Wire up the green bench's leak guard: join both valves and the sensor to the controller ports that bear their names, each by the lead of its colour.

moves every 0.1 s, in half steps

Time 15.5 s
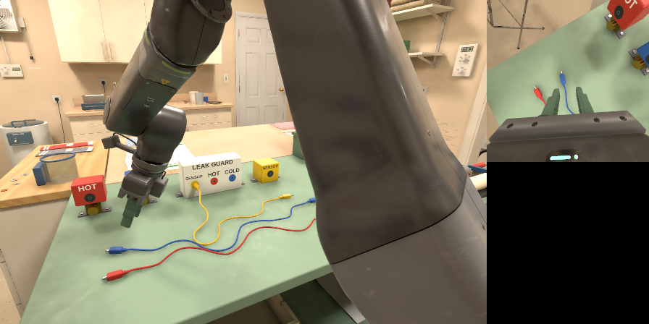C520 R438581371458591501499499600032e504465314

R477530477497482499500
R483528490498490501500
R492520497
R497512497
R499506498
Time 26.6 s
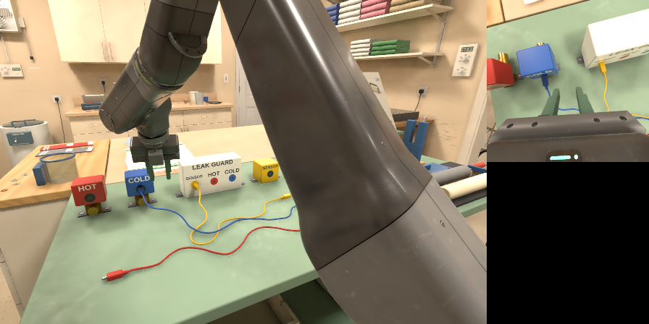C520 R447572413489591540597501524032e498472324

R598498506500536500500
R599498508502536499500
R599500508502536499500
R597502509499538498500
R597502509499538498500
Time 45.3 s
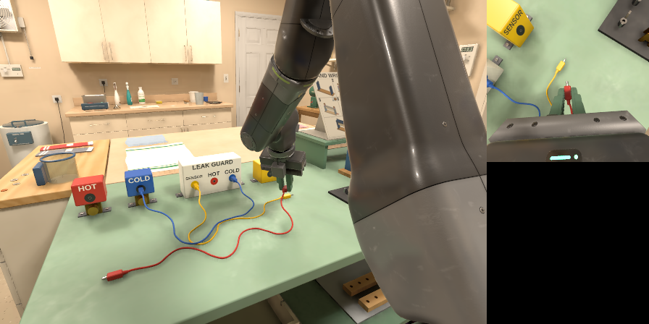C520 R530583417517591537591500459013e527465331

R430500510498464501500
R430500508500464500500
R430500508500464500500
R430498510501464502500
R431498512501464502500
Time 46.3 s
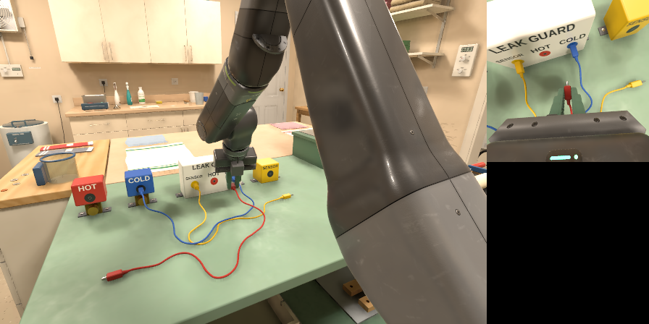C520 R491584424490592539597500526013e515470334

R449514528500472500500
R461518536500478500500
R472516538500486500500
R483508533
R491502521
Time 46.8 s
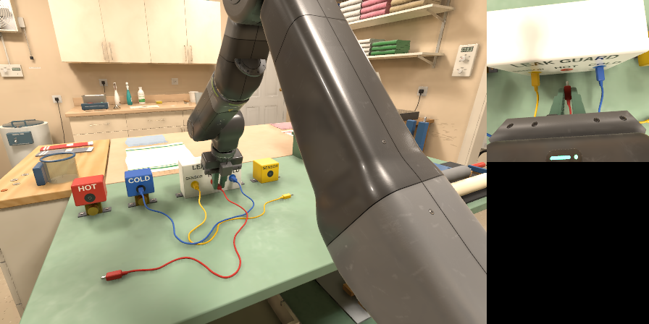C520 R481589433483592536591500542013e511478341

R497498512
R498496505501500502500
R501498502
hold
R502498499
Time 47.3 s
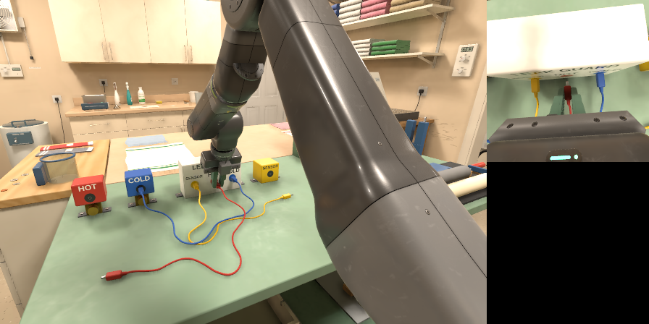C520 R480589435483592536591500542013e510479343

hold
hold
R500498504
R498496510
R496496510
R496498510
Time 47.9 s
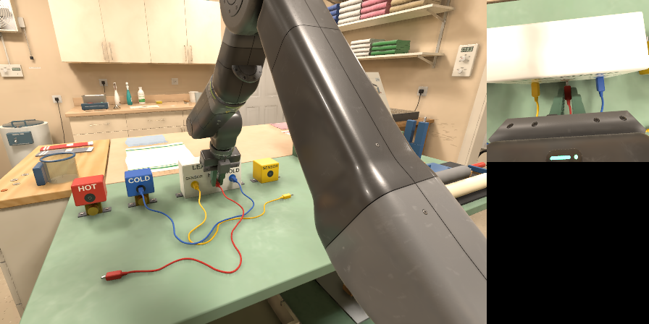C520 R479588438483592536591500542013e510480344

R496498510
R496498510
R495498513
R492498516
R493498518
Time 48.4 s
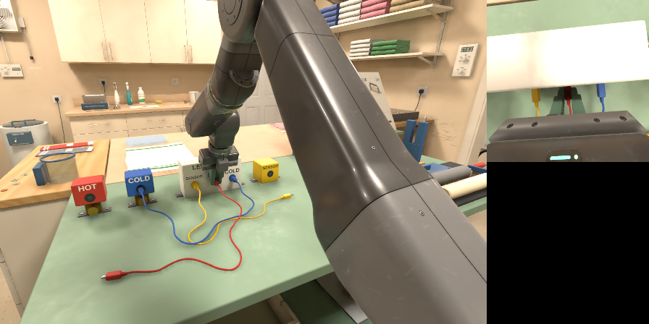C520 R478588440483592535591500542013e509482346

R493498518
hold
hold
R491498521
hold
R494498511
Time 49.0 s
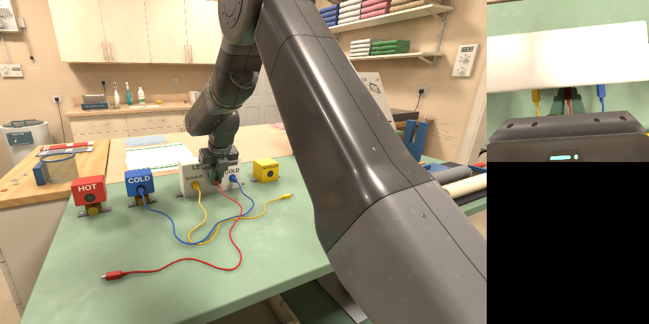C520 R478588440484593534591500542013e509483346

R499498503
R501498497
R501498497
R501498497
hold
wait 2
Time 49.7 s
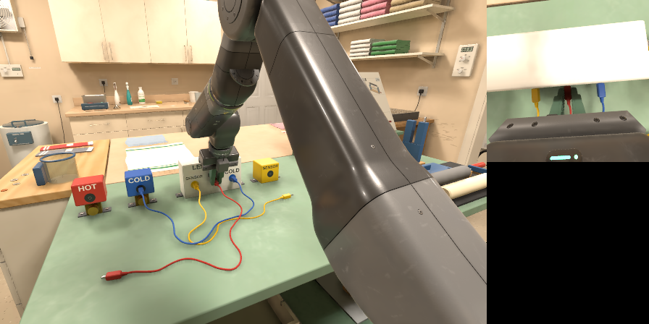C520 R478588440483592536591500542013e509482345

hold
R502498495
hold
hold
R501498497500500500500
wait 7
R501498497500500500519
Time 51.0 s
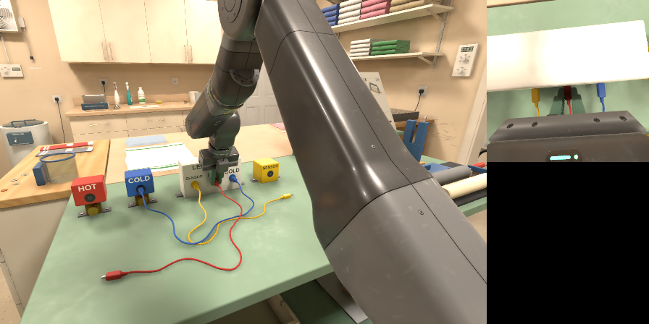C520 R478588440483591537591500542013e509481345

hold
hold
hold
R502498499
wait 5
R502498499
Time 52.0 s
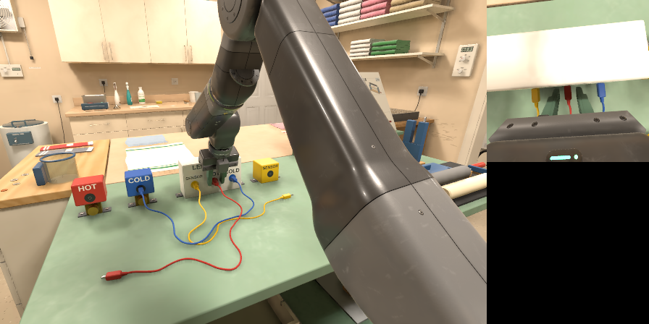C520 R478588440483591537591500542032e509482345

R502498499498500501500
hold
hold
R503494497
R505474487
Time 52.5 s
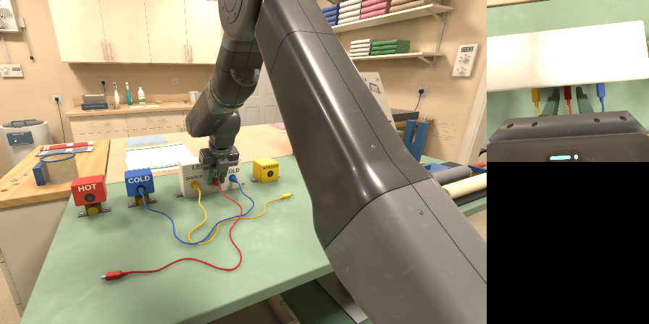C520 R479588439483592536591501542032e509482345

R508450473500498500500
R501442450500488500500
R490448430500476500500
R479466420502468499500
R472482418500464500500
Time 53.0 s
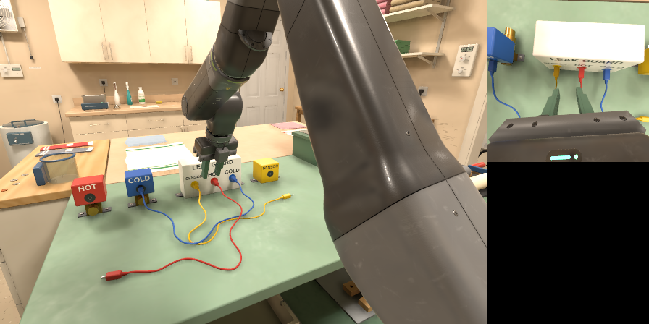C520 R476576423476591533581500559032e513470333

R468492418499462498500
R468494418499462498500
R467496416500462500500
R467498416498462501500
R467500416498462501500
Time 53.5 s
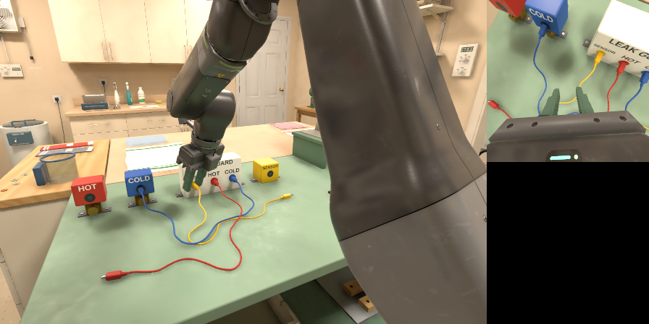C520 R467575401467592522555500583032e514464322

R468502418500462500500
R467502416500462500500
R467502416498462501500
R468504418498462501500
R468504418500462500500
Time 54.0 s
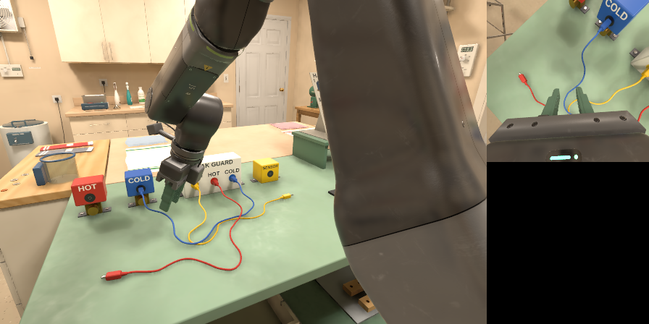C520 R457576379461592509522500598032e514460313

R468506418500462500500
R468508418500462500500
R466508419498462501500
R467512421498462501500
R469520431500466500500
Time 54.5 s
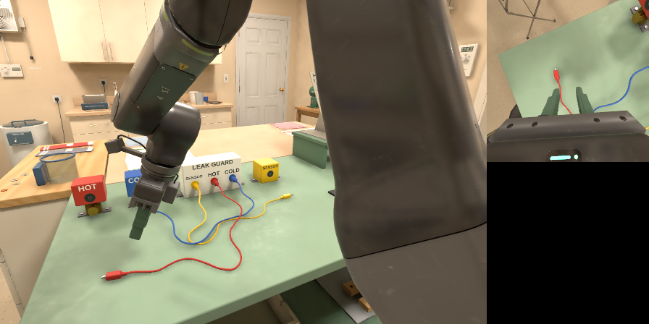C520 R448580357461592495486500599032e511459307

R470526443500474500500
R476530464500484500500
R484532483500492500500
R491524493
R497512497
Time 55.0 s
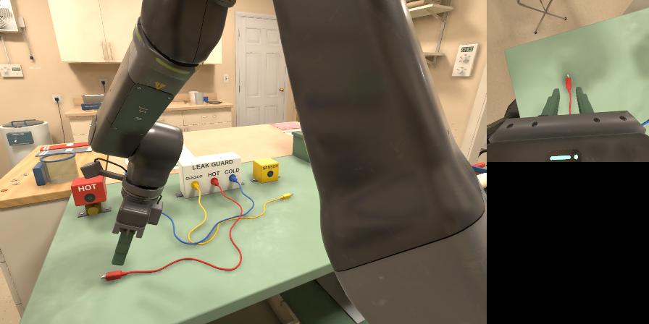C520 R442587350462592491476500597032e504462308

R500504500
R502502499
R502500499
hold
hold
R495514498
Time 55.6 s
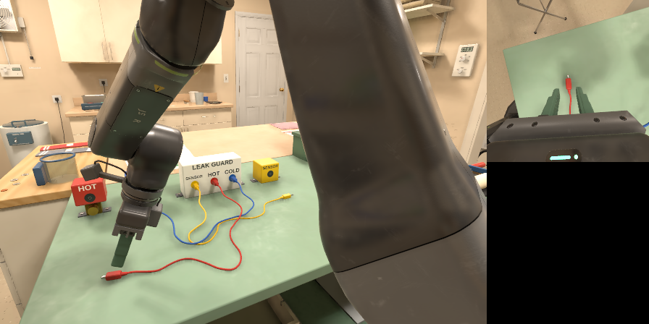C520 R442588350462592491476499597032e503463308

R488530498498502501500
R486538497
R488534497
R490526498
R495518498
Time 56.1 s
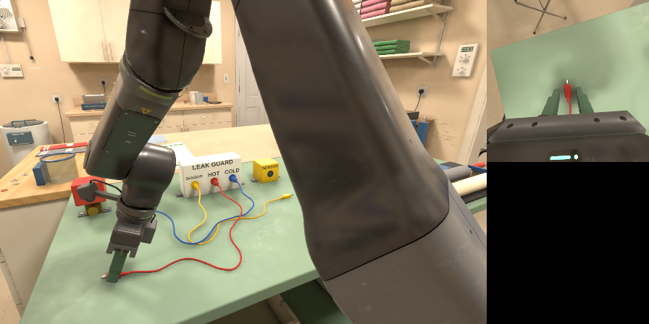C520 R438597350462592490477500597032e496467312

R499508498
hold
R502498499500500500468
hold
R501500497
hold
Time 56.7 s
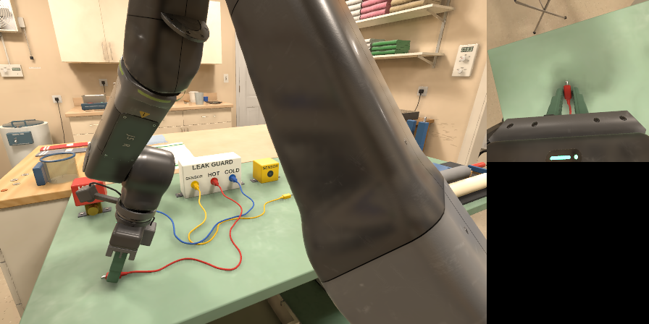C520 R438598350462592490477500597013e495468313

hold
hold
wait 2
R503476501501502502500
R501454502501506502500
R496446506500516500500
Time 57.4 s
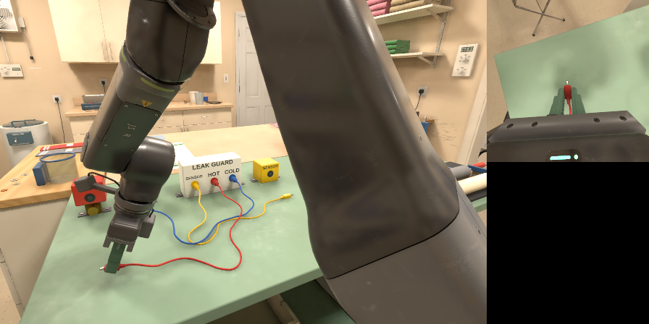C520 R438592350461592492480500598013e498466311

R488452514500526500500
R478462525500534500500
R470472532500536500500
R466482538500536500500
R465488541500538500500
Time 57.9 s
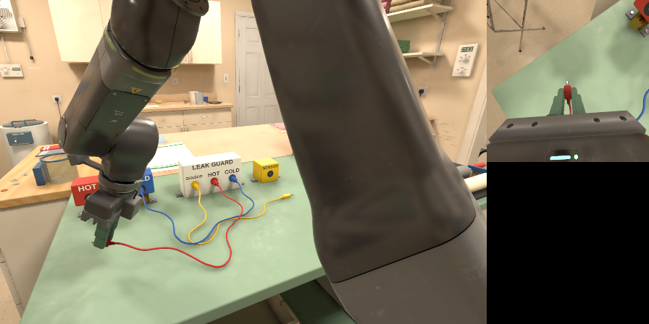C520 R430584358461592504512501599013e499464307

R463490542503538501500
R464494539503536501500
R464496539501536502500
R465496541500538500500
R467498540500538500500
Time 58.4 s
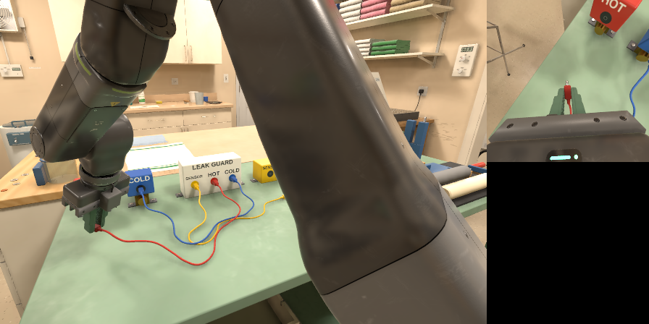C520 R420583370465592518546500589013e492469309

R467500540501538502500
R467500540501536502500
R467498540500536500500
R467498540502538499500
R467498540503538501500
